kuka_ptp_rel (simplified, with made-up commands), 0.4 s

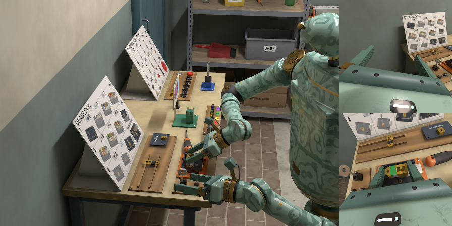R joints 56 37 -82 123 41 -124 -43, 491 -174 46, 78 -24 -57, -29 -96 0, 60. L joints 19 23 -7 114 66 -45 151, 579 178 179, 83 -56 -7, -55 -78 -30, 110. Torso joints 324. Base. Camera 812 1299 966, -15 -89 -44, -99 17 -1

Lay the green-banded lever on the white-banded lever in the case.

R: PTP_REL {A1 -0.43, A2 -0.29, A3 0.23, A4 -0.25, A5 0.30, A6 -0.80, A7 0.63}
R: GRIP(49.7)
L: PTP_REL {A1 -0.01, A2 0.03, A3 0.01, A4 -0.01, A5 0.05, A6 0.03, A7 -0.03}
